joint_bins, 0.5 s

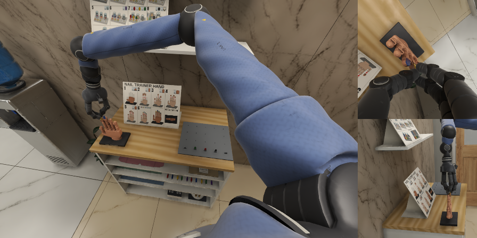R joints 103 14 -106 85 -64 15 62, 854 111 223, 6 22 -97, -22 95 21, 0, tips 0 -7 176, 15 6 177, -15 5 177. Torso joints 745. Head -26 43. Camera 133 -39 745, 65 -32 -69, -43 -90 0

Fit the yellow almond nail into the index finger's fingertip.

126 128 128 128 130 125 128 0 128 128 128 128 128 128 128 128 128 128 128 128
